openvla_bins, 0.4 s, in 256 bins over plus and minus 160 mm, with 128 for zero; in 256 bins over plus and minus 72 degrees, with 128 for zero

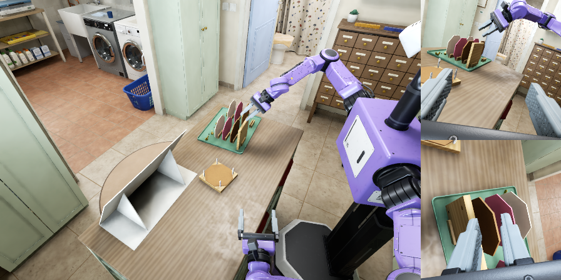R 173 -120 1129, -66 59 46, -70 -71 -10, 27. L 158 251 771, 11 -71 69, 98 -2 -18, 94. Base. Camera 868, -1 -74 -67

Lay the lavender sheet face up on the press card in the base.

120 83 183 116 139 111 81 128 128 128 128 128 128 255 128 128 128
